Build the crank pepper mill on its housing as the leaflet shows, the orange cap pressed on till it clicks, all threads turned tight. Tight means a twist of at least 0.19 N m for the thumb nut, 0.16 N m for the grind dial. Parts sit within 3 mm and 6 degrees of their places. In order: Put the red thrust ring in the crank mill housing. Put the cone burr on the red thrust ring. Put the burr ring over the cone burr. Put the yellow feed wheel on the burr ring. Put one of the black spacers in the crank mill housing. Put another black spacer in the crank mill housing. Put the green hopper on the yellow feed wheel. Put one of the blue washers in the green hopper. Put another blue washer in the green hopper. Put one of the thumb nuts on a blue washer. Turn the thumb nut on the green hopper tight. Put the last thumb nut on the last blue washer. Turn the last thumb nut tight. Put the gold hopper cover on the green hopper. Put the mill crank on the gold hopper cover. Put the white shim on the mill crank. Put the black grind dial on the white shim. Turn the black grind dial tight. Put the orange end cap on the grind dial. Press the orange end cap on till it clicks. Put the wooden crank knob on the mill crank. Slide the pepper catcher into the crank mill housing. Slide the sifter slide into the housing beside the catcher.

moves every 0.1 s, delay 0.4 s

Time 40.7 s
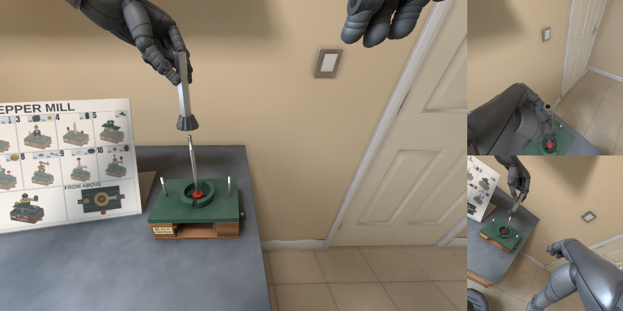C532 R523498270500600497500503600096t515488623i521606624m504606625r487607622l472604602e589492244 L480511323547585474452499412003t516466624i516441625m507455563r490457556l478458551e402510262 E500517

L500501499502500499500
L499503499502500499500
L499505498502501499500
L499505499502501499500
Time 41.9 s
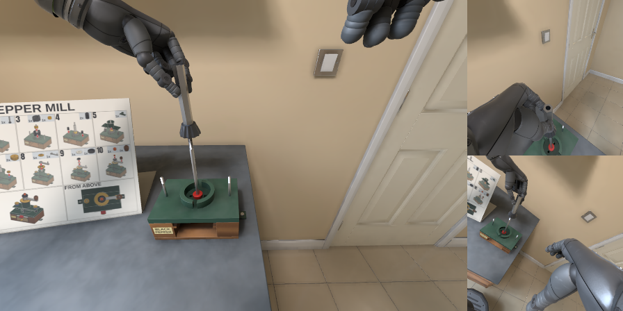C532 R523498270500600497500503600096t515488623i521606624m504606625r487607622l472604602e590492244 L479516323549584478451505413003t515466624i516441625m507455563r490457556l478458551e398513261 E500517

hold
hold
Lt504480493
hold
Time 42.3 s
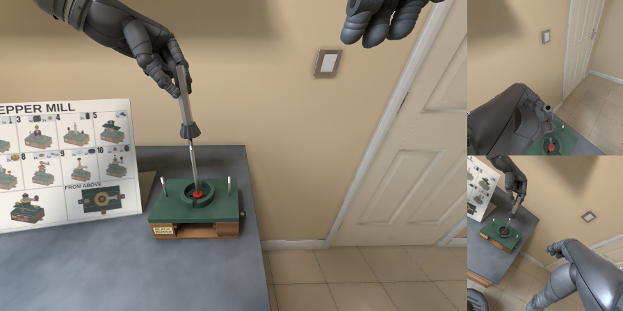C531 R523499270500600497500503600096t515488623i521606624m504606625r487607622l472604602e590492245 L479516324549584478451505413003t515466624i516441625m507455563r490457556l478458551e397513261 E500517

hold
L501496499
L501495499
L501495499
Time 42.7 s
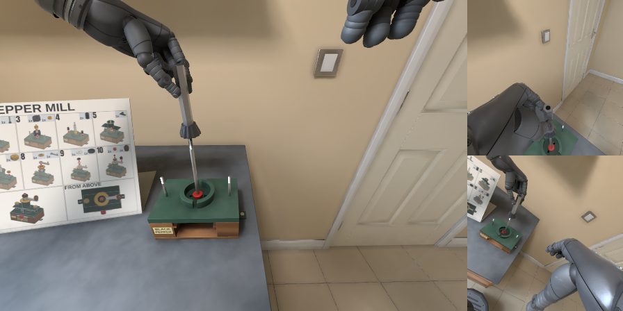C532 R523498270500600497500503600096t515488623i521606624m504606625r487607622l472604602e589492244 L479516323549584478451505413003t515466624i516441625m507455563r490457556l478458551e398513261 E500517

hold
hold
hold
hold
